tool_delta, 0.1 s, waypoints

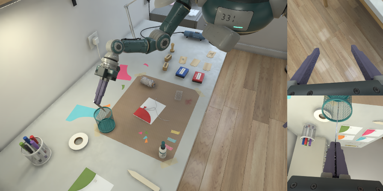R -211 563 506, -34 66 -67, 89 0 -46, 1. L 514 592 350, -46 85 -26, -56 -5 83, 80. Camera 1533, -3 73 68, 100 4 0

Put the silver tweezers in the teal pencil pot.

R530499525500500499499 L501500499
